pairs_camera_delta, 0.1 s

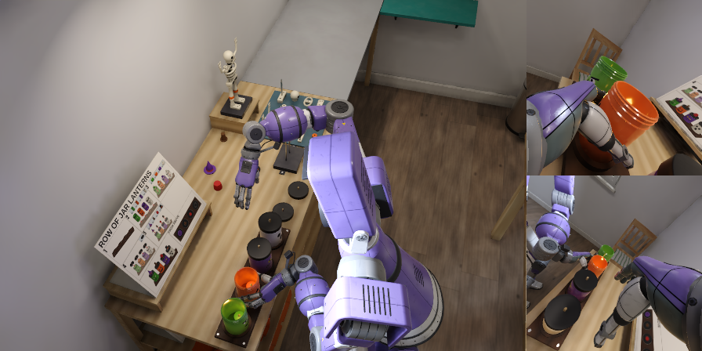R -42 63 1590, 4 65 76, -32 73 -60, 96, tips 15 -12 123, 21 104 125, 4 106 126, -13 107 122. L -58 390 1613, -85 2 52, 34 -73 59, 96, tips 15 9 124, 21 -103 125, 4 -103 126, -12 -103 121. Base. Camera 1552, -6 -64 -77

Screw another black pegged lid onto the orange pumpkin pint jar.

R: position x=+34 y=-40 z=+37 rotation rx=-0.6 ry=-8.9 rz=-11.4 thumb thumb_x=-1 thumb_y=+0 thumb_z=+0 index index_x=+0 index_y=+1 index_z=+0 ring ring_x=+0 ring_y=+0 ring_z=+0 | L: position x=-2 y=+2 z=+4 rotation rx=+0.1 ry=+0.4 rz=-0.3 thumb thumb_x=+0 thumb_y=+0 thumb_z=+0 middle middle_x=+0 middle_y=+0 middle_z=+0 | base forward=+0 left=+0 turn_left=+0.0
